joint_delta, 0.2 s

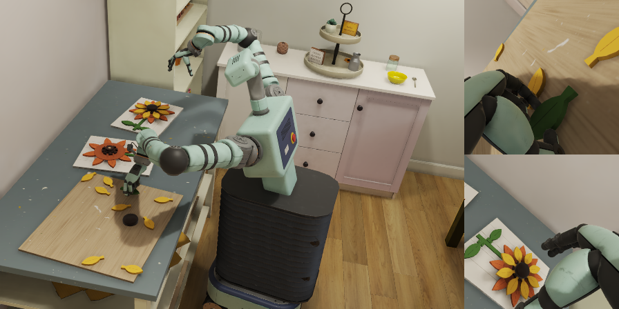R joints 146 68 -83 107 -118 108 -144, 516 -111 300, 0 0 -100, 100 0 0, 81, tips 13 -10 103, 18 89 104, 3 90 105. L joints 119 95 -108 126 -149 124 -80, 463 403 28, 0 1 -100, -1 -100 -1, 17, tips 14 -18 91, 14 -59 92, 5 -38 55. Torso joints 102. Base. Camera -250 1630 1173, 23 -80 -56, -94 -34 10

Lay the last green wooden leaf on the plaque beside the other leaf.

Rt500500500i500500500m500500500 L503486507525491476479485t500499499i501505499m500500500 B500500500
